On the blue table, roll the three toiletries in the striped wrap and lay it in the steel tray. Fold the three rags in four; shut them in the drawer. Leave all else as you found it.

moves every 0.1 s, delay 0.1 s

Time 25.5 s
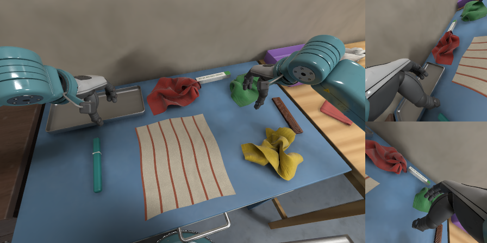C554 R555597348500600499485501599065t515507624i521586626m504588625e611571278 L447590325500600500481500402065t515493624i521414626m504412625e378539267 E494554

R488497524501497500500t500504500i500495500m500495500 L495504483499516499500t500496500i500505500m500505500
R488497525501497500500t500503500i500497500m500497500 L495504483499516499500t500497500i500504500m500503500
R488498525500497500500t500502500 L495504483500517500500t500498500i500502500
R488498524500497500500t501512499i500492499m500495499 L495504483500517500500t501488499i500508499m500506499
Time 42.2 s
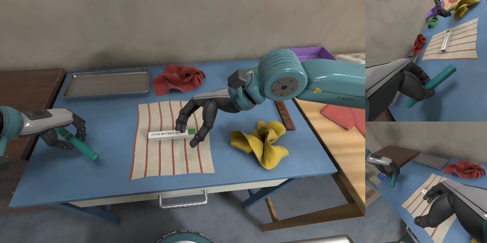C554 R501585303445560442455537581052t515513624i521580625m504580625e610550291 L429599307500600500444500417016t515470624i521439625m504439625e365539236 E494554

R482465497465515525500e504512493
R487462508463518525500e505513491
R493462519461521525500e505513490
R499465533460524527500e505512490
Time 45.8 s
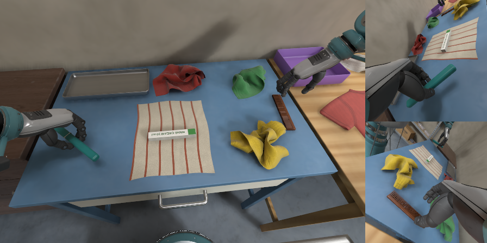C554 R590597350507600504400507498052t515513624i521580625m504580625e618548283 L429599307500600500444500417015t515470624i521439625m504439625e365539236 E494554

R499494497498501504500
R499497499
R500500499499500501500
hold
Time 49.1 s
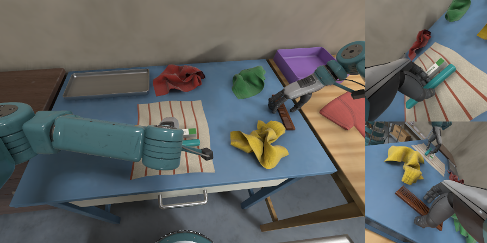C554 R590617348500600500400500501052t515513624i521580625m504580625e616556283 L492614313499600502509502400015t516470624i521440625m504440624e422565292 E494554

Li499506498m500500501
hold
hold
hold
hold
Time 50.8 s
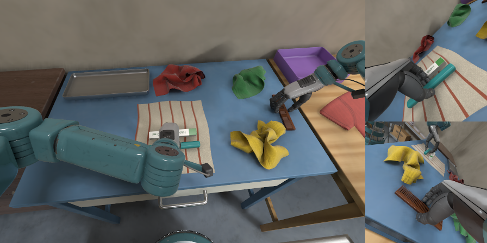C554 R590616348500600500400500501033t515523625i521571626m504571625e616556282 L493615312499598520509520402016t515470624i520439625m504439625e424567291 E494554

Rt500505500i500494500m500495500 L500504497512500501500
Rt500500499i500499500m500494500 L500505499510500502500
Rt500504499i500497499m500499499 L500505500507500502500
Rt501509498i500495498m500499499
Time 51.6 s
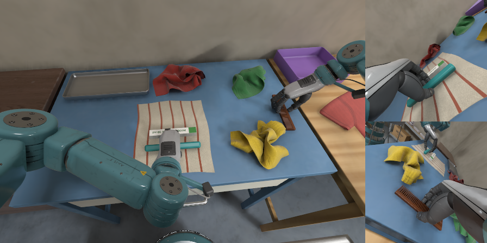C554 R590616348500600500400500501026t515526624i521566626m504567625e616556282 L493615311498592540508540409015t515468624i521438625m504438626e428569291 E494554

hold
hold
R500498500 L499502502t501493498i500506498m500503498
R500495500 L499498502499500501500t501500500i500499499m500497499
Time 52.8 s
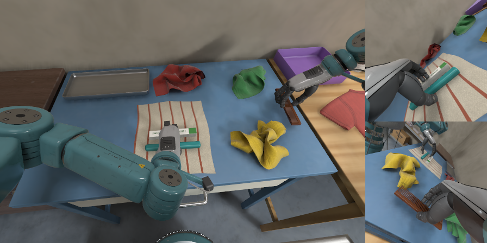C554 R590607348500600500400500501026t515526625i522566626m505567625e618552281 L493613313497593538508538408050t515486624i521421625m504421625e427567292 E494554

R496488499500502500500 L500499503t501500500
R492489498500504500500 L500500504t500498500
R483490495500509500500 L499500506t500497500
R476491493500514501500 L499500507
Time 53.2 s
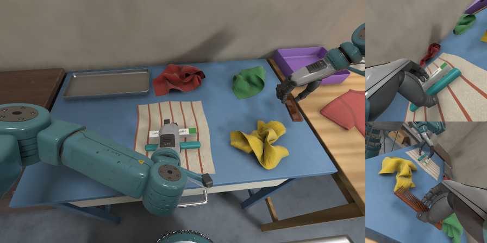C554 R588602347500600500400500504026t515526625i522566626m505567625e619550280 L492613314497593537507537407052t515488624i521421625m504421625e426566292 E494554

R472492492500516501500 L499500507
R472492492500516500500 L500500507499500500500
R472492492500516500500 L499500508
R472492492500516501500 L499500508
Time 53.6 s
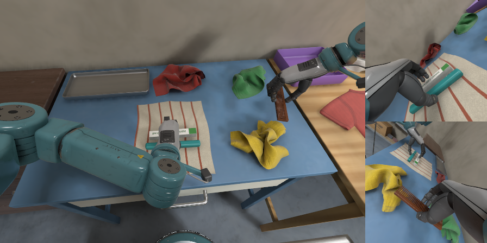C554 R577598344501600500403501525026t515526625i522566626m505567625e624549274 L492613317497593536507536407050t515486624i521421625m504421625e425566292 E494554

R472492492500517501500e505492494 L499500508
R474492492500516501500 L499500507
R483494495500510501500 L500500504
hold
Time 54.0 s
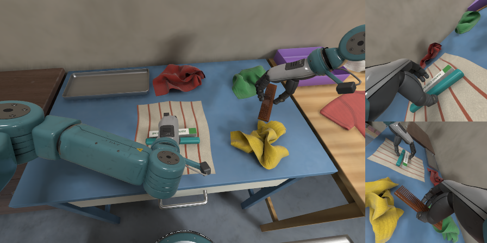C554 R565595341500600501412500547026t515526625i522566626m505567625e626546271 L492613320497593536507536407050t515486624i521421625m504421625e424565292 E494554

hold
L500500500
hold
hold
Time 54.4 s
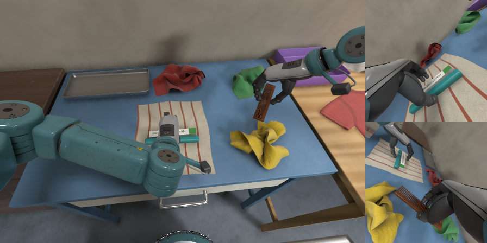C554 R564594340500600500413500550026t515526625i522566626m505567625e626546271 L492613320497593536507536407050t515486624i521421625m504421625e424565292 E494554

hold
R500501499
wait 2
Rt502510498
hold
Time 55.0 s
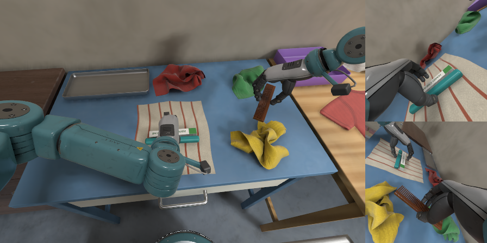C554 R564595340500600500413500550026t515526625i522566626m505567625e626546271 L492613320497593536507536407050t515486624i521421625m504421625e424565292 E494554

R497500499500501499500 L500497500499500500500t500495500i500505500m500505500
R491500497500504499500 L499491500496500499500t500490500i500510500m500510500
R483501494500508500500 L498484500492500499500t500496500i500502500m500501500e494487503
R476501492500511500500 L496478500488500499500t501492499i500504499m500502499e492483503
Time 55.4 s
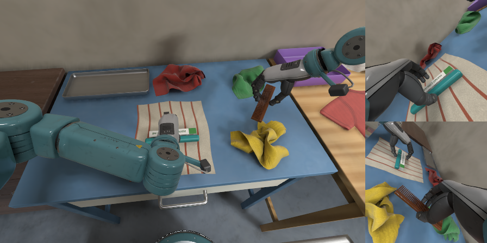C554 R562595340501600500415500552026t516526625i522566626m505567625e626546271 L492611320497594533508533406041t515482624i521425625m504426625e423564292 E494554

R470502490500513500500 L490478499487500499500t501491498i500505499m500502499e485484501
R465503489500515500500 L480485496490501499500t500500501i500502500m500502500e475488496
R462504488500517500500 L471492494493502499500t499503501i500498501m500499501e467490491
R460504489500517501500 L466495493494502500500t500499500i500501500m500500501
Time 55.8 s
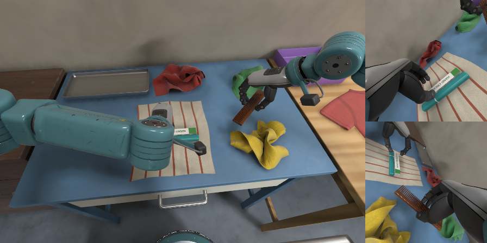C554 R550596336501600500426501567026t516526625i522566626m505567625e624547274 L487603319499598517507518402030t516474623i521430625m504428625e416558293 E494554

R460504489500517501500 L464497493494502500500t500499500i500501500m500502500
R460505489500518500500 L464498493493502500500t500498500m500501500
R460505488500518500500 L463497493493502500500t500495499i500503499m500502499
R460504488500518500500 L463497493494502500500t500499500i500500501m500501500e463487475
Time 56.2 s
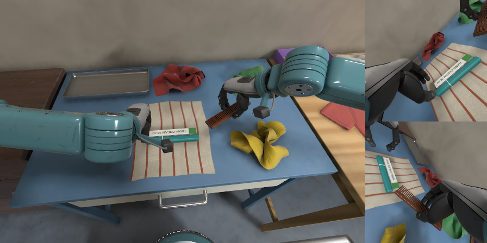C554 R533598331501600500445500583026t516526625i522566626m505567625e615552285 L472602315500600508504508400031t515475624i521430625m504429625e400554286 E494554

R460504489500517501500 L465498493495501500500t500497500i500502500m500502500e465487473
R459506489500517501500 L466500492495501500500t500503501i500500501e470489472
R458508488500516500500 L468502491496499500500
R456511488500515500500 L470504491498497500500i500499500
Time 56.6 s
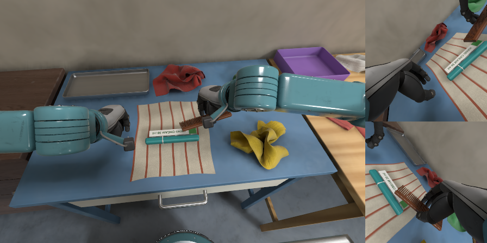C554 R516600326500600500468500595026t516526625i522566626m505567625e597560297 L457601312500600501502501400027t515473624i521432625m504430625e385549274 E494554

R457512489500515500500e442514515 L473505492499496500500
R459512489500514500500 L475506492500496500500
R467511491500511500500 L481506493500497500500
R480511494 L488504495
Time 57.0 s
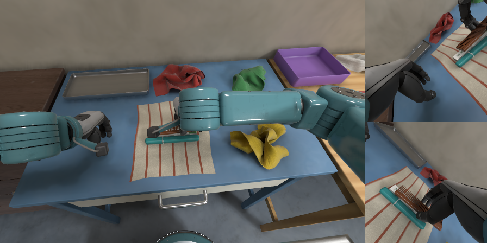C554 R498604322500600500489500599026t516526625i522566626m505567625e573567303 L446603308500600499507499400029t515475625i521431625m504431625e376548263 E494554

R492510498 L495503498
R498509500500500500500 L499502499
R500508500 L500502499
R500507500
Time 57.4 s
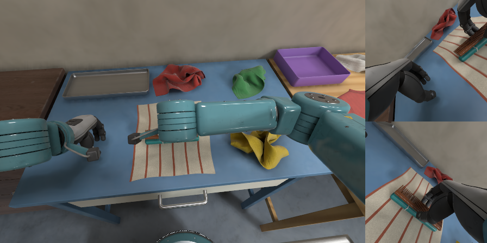C554 R492609320500600500494500600026t516526625i522566626m505567625e566570303 L442604307500600499508499400029t515475625i521431625m504431625e374548260 E494554

hold
R500502500
hold
hold
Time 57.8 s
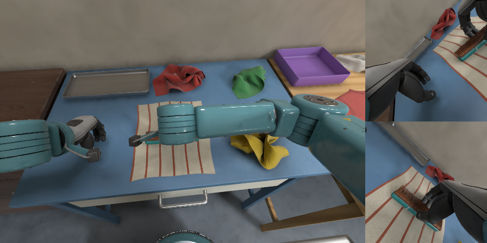C554 R492611320500600500494500600026t516526625i522566626m505567625e566571302 L442605307500600499508499400029t515475625i521431625m504431625e374549260 E494554

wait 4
R500499500
hold
hold
Rt500510498
hold
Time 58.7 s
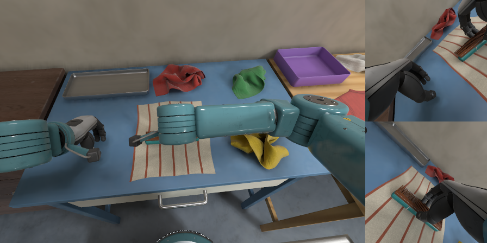C554 R492611320500600500494500600026t516526625i522566626m505567625e566571302 L442605307500600499508499400029t515475625i521431625m504431625e374549260 E494554

Rt500507498i499495499m500498499
R500501500t500503500i500498500m500499500
Rt501500500i500501500m500501500
R500501500t501499500i500501500
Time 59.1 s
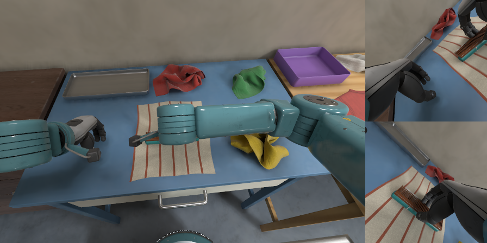C554 R492611320500600500494500600027t515525625i521566626m505567626e566571302 L442605307500600499508499400029t515475625i521431625m504431625e374549260 E494554

Rt501498500i500502500m500502500
Rt500498500i500502500m500503500
Rt500497500i500504500m500504500
hold
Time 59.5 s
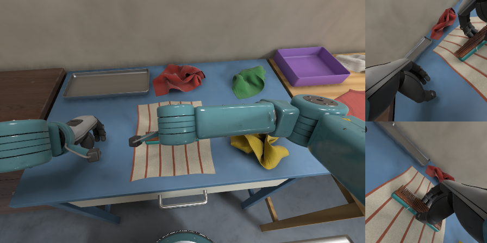C554 R492611320500600500494500600032t516523625i521569626m504570626e566571302 L442605307500600499508499400029t515475625i521431625m504431625e374549260 E494554

Rt499499500
R500499500t499503500i500498500m500498500 L501501500
R500494500 L504501499499500500500
R501489499500499500500 L508501498497500499500
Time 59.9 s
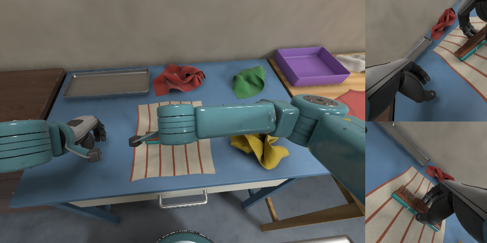C554 R492611320500600500494500600033t515522625i521570626m504571625e566571302 L443605307500600498508498400029t515475625i521431625m504431625e375549260 E494554

R505485496500498500500 L514502496495500499500
R511484493499497500500 L519503494494500500500
R520490486496498500500e518494500 L523504492494500500500e517504524
R528499479494499499500 L526505489495500499500e519505524
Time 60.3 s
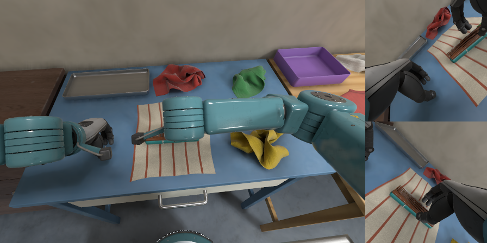C554 R495604318500600499491501600030t515524625i521569626m504570625e568569303 L449606304501600491508491401029t515475625i521431625m504431625e378550265 E494554

R533505475493500499500e530497495 L527505488496500499500
R534508474493500499500e532494494 L528506487497500500500
R533510474494500499500e531497491 L527507487498500500500
R530513475e528504488 L525510487
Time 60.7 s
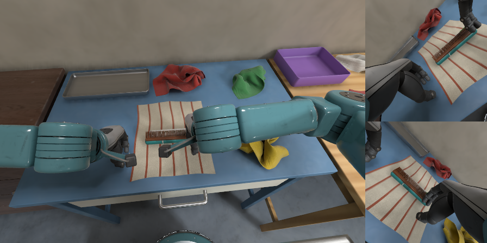C554 R509607307501599489491511599030t515524625i521569626m504569625e581567301 L461608299501599486508486401029t515475625i521431625m504431625e387553275 E494554

R523518478503500500500 L519514487504500500500
R516521482508500500500 L514516488509500501500
R508516489509500500500 L508513492510500501500
R503509495507500501500 L503508496507500500500
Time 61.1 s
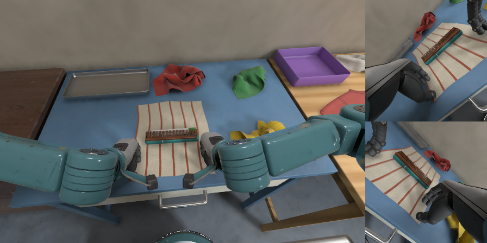C554 R518614298501600495491505599030t515524625i521569626m504569625e590571296 L468614294501600494508494401029t515475625i521431625m504431625e396560281 E494554

R500504499 L500504499504500500500
hold
hold
hold
R500501500 L500501500
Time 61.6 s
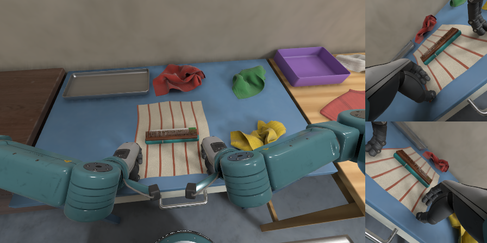C554 R518616298500600500491500600030t515524625i521569626m504569625e591573294 L468615294500600499509499400029t515475625i521431625m504431625e398563281 E494554

R500502500 L500502500
R500502500 L500502500
R500502500 L500502500
R500503500 L500502500
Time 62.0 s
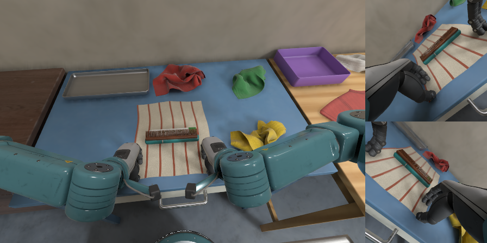C554 R518616298500600500491500600030t515524625i521569626m504569625e591573294 L468616294500600499509499400029t515475625i521431625m504431625e398564280 E494554

L500503500
Ri500501500
R500502500t500500499i500501499m499500500
hold
Lm500499501
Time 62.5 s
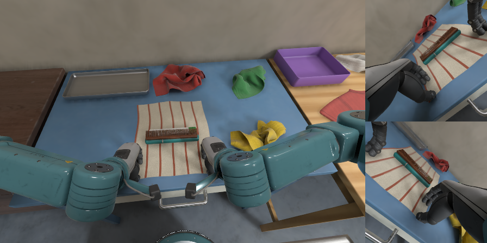C554 R518616298500600500491500600030t515524624i521569625m504569625e591573294 L468616294501600499509499400029t515476625i521431625m504431625e398564280 E494554

Rt500501500
Rt500502500m500499500
Rt500506499i500497500m500498500
Rt501511498i499494499m501497499 Lt500494499i500504500m500505500
R500502499t501514497i499491498m501495499 L500502500t500494500
Rt501511497i500492498m500495499 Li500505500m500505500
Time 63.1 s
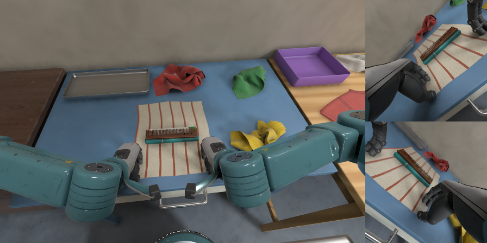C554 R518616298500600500491500600022t515530623i521567625m504567625e591573294 L468616294500600499509499400028t515475625i521432625m504432625e398564280 E494554

Rt500507498i500494499m500496499 L500502499t500496500i500504500m500505500
R500502500t500504499i500496500m500497500 Lt500496500i500504500m500505500
Rt500503500i500497500m500497500 Lt500495500i500505500m500505500
R500500500t499492504i500503502m500499502 L500500500t500495500i500505500m500505500
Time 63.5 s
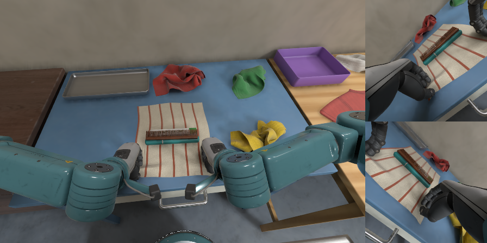C554 R518617298500600500491500600004t516541620i521558623m504562623e591573294 L468616294501600499509499400016t515469625i521437625m504439625e398564280 E494554

Rt499493504i500502502m500499502 Lt500495500i500505500m500505500
Rt499496503i500501502m500498502 Lt500495500i500505500m500505500
Rt500502501i500498501m500497501 Lt500495500i500505500m500505500
Rt500503501i500497501m500496501 Lt500495500i500505500m500505500
